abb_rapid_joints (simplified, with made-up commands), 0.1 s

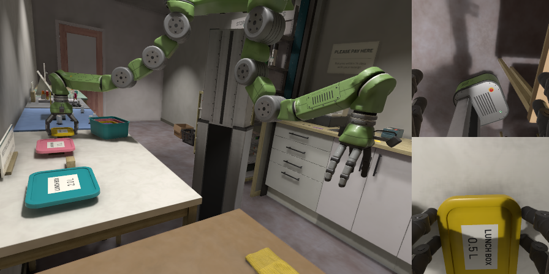R joints 60 35 7 47 146 108 111, 352 -665 38, 1 0 -100, 90 -43 0, 92, tips 19 -55 148, 18 53 147, -18 54 147, -18 -55 147. L joints 69 -10 42 85 109 160 -164, 216 550 136, 0 0 -100, 92 -40 0, 126, tips 18 74 147, 18 -74 147, -18 -74 147, -18 74 147. Torso joints 834. Base. Camera 947 479 357, -85 -47 -24, -50 86 10
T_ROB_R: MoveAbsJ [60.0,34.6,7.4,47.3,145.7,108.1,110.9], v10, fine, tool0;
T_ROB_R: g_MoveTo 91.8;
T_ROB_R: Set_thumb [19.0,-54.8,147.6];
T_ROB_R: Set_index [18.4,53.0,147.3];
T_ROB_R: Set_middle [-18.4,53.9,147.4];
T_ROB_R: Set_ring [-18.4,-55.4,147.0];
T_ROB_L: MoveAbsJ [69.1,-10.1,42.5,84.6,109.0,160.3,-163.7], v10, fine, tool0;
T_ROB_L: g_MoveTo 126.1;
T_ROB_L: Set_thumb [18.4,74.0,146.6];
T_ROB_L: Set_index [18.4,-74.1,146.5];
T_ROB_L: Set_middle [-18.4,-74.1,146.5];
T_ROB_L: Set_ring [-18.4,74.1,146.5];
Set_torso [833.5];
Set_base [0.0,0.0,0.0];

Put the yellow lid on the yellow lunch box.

T_ROB_R: MoveAbsJ [60.1,33.3,9.1,48.9,144.3,111.0,109.4], v80, fine, tool0;
T_ROB_R: g_MoveTo 76.8;
T_ROB_R: Set_thumb [18.9,-48.7,148.1];
T_ROB_R: Set_index [18.4,40.6,147.9];
T_ROB_R: Set_middle [-18.4,41.4,148.1];
T_ROB_R: Set_ring [-18.4,-39.7,147.9];
